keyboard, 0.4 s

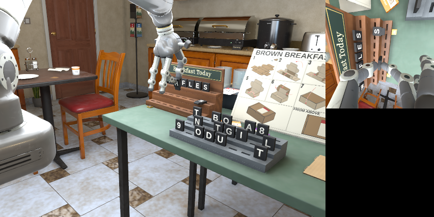R 53 183 1032, 24 94 23, -67 33 -66, 6, tips 0 -17 176, 30 111 168, 0 13 178, -30 111 168. Base. Camera 340, 0 29 96, 100 -1 0

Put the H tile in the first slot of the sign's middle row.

> a45 f7 w84 x6
